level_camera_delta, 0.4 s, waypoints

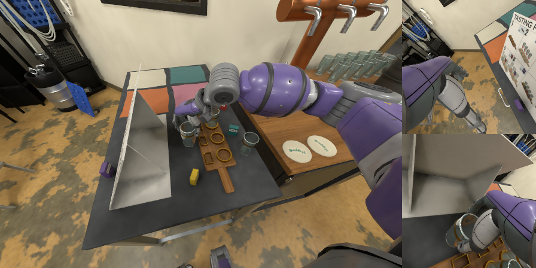R -46 354 317, 0 100 0, -87 0 49, 49, tips 15 13 125, 24 77 126, 6 77 125, -10 43 56. L -408 144 169, 0 100 0, 34 0 -94, 96, tips 15 12 123, 21 -106 124, 4 -106 125, -13 -107 122. Base. Head -20 50. Camera 1327, 0 77 64, 100 0 0

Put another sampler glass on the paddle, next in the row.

R571499525500500500485t502523496i499487498m500490498r500499500 L500500500 B500500500 E500499
